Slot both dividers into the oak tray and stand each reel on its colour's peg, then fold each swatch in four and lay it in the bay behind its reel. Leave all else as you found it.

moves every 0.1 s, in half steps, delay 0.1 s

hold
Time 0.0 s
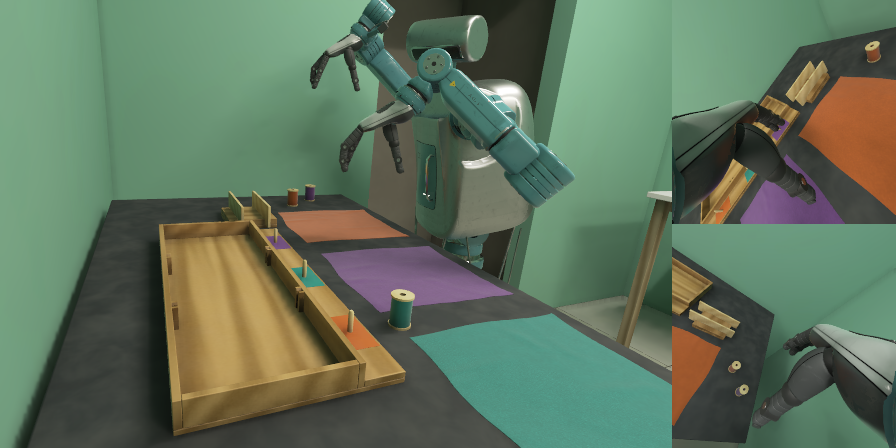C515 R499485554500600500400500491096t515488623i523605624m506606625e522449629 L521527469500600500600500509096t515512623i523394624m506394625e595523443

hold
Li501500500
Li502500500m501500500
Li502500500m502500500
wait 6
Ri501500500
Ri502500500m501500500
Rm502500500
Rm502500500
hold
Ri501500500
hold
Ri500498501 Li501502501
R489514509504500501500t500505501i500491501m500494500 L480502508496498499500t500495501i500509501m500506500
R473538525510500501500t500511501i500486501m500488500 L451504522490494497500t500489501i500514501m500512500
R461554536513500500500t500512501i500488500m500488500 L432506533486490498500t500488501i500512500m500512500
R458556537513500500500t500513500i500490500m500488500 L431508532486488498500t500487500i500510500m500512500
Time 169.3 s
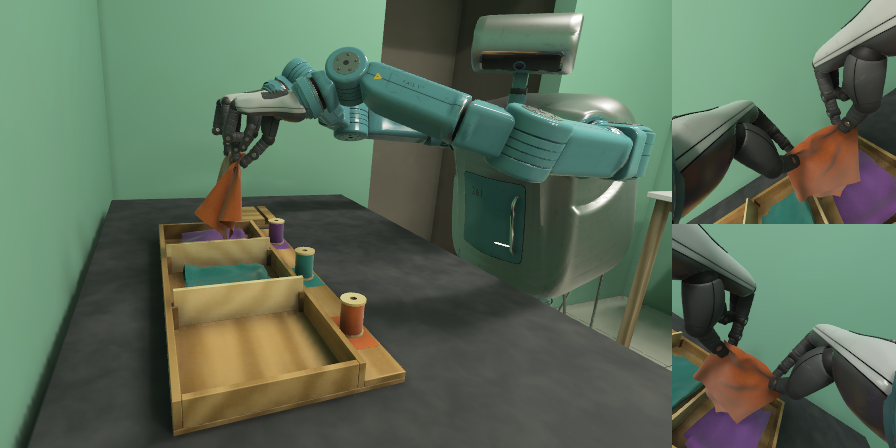C515 R451520441478590462416463460000t515531624i518544623m507545563e510508534 L460520422457590510586538533000t515471624i518456623m507455563e568506400

Rt500503499i500498499m500500501 Lt500499500m500501502
Rm500500502
Rm500499503 Li500501500m500501503
Li500501500 B501503500
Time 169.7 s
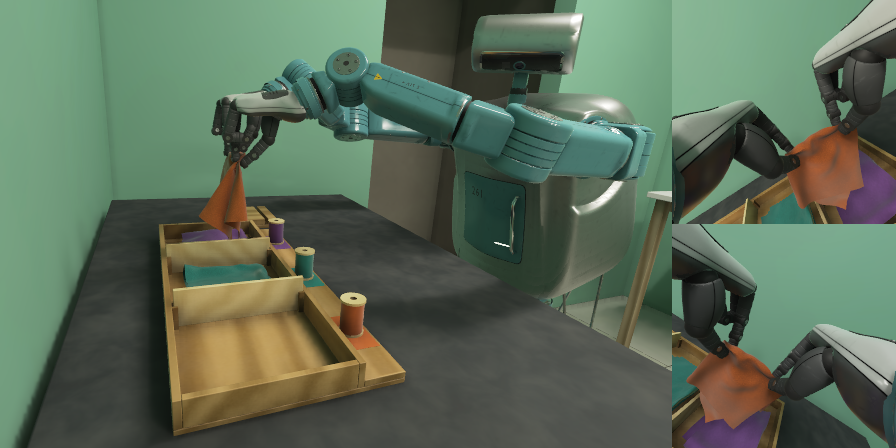C515 R451520441477590462416462460000t515530624i518543623m507545564e510508535 L459520422457590510586538533001t515472624i518456623m507456564e568506400

R500500500 B503511500
B506521500
B509532500
B511541500
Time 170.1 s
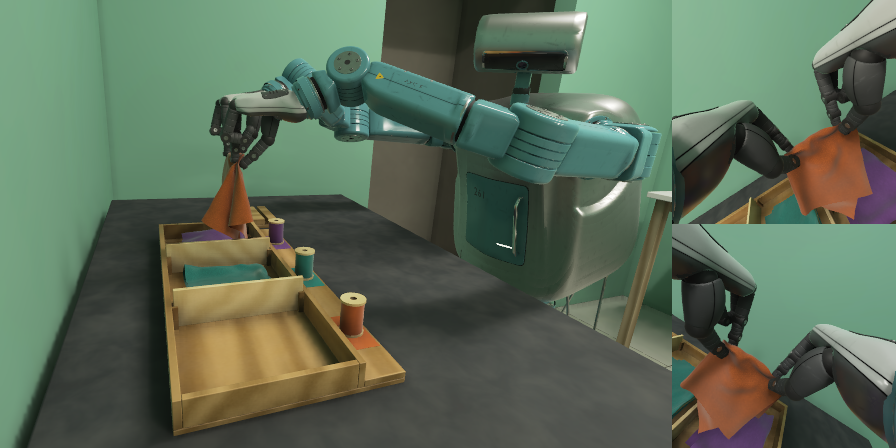C515 R452520437477590462416462461000t515530624i518543623m507544566e510508530 L460520418457590510586538533001t515472624i518456623m507456566e568506396

Rm500500501 B512549499
B514555499
Lm500500501 B516559499
B516561500
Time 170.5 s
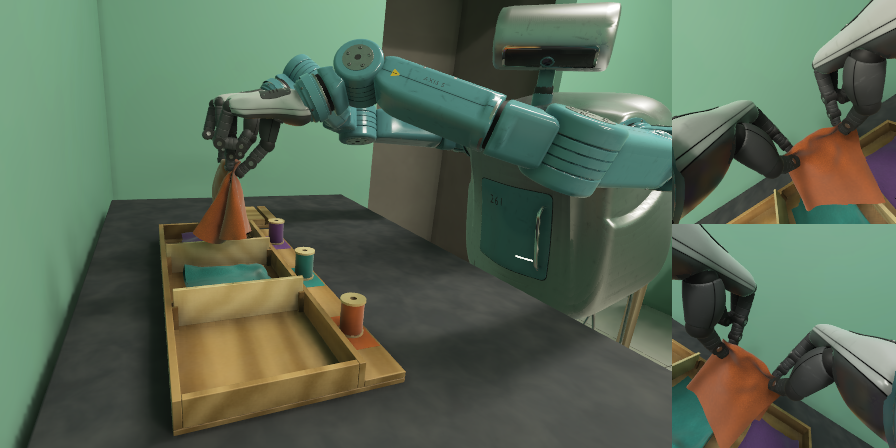C515 R455520416477590462416462461000t515530624i518543623m507544567e514508508 L463520396457590510586538533001t515472624i518456623m507456566e571506374

B516562500
B516561499
B515559499
B514554500
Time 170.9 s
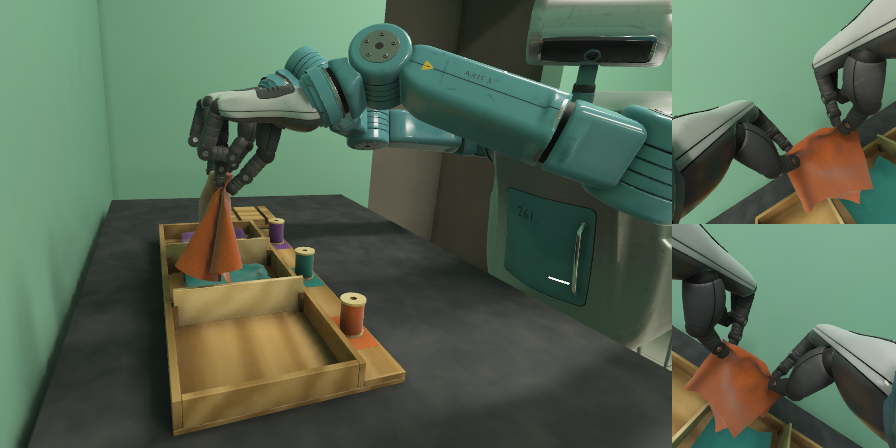C515 R459520387477590462416462461000t515530624i518543623m507544567e518508480 L467520368457590510586538533001t515472624i518456623m507456567e575506346

B513547500
B510539500
B508530499
B505521499
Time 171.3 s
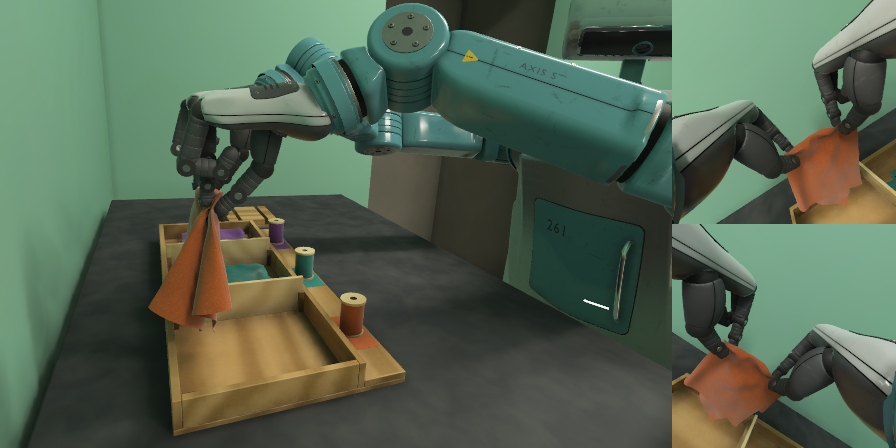C515 R462521365477590462416462461000t515530624i518543623m507544567e521508458 L470521346457590510586538533001t515472624i518456623m507456567e578506323

B503510500
hold
hold
hold
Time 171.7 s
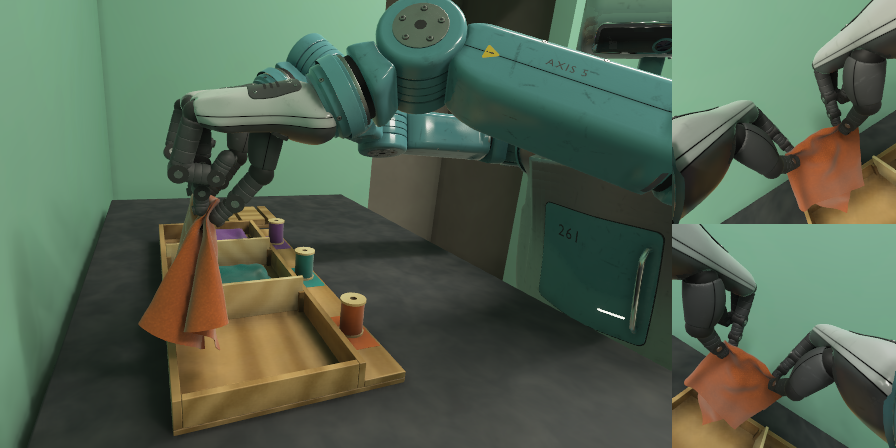C515 R463520359477590462416462461000t515530624i518543623m507544567e522508452 L471520340457590510586538533001t515472624i518456623m507456567e579506318

hold
hold
hold
hold
